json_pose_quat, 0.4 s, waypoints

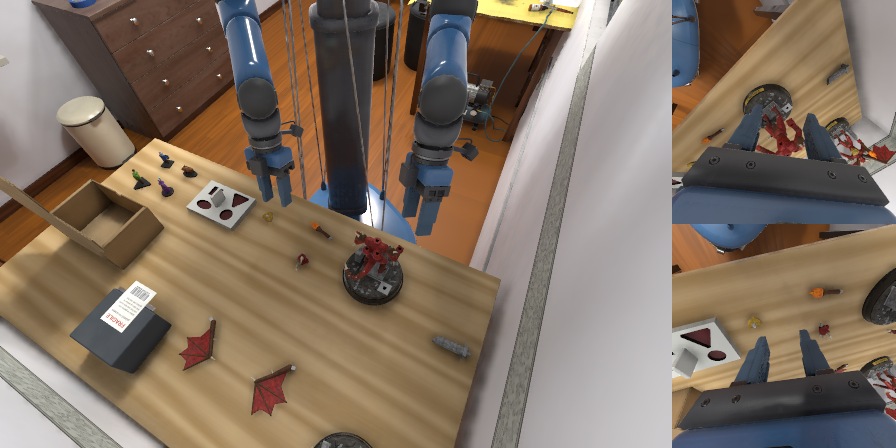R 315 -174 94, 33 2 -94, 46 87 18, 43. L 434 121 153, 41 -11 -91, 90 21 38, 58. Base. Camera 801 -22 687, -56 -2 -83, 2 100 -4
{"right": {"position": [0.315, -0.174, 0.094], "rotation": [0.161, 0.252, 0.953, 0.051], "gripper": 0.043}, "left": {"position": [0.434, 0.121, 0.153], "rotation": [0.196, 0.623, 0.751, 0.091], "gripper": 0.058}, "base": [0.000, 0.000, 0.000]}

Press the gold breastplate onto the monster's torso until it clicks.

{"right": {"position": [0.285, -0.218, 0.061], "rotation": [0.216, 0.045, 0.975, -0.009]}, "left": {"position": [0.434, 0.121, 0.154]}}
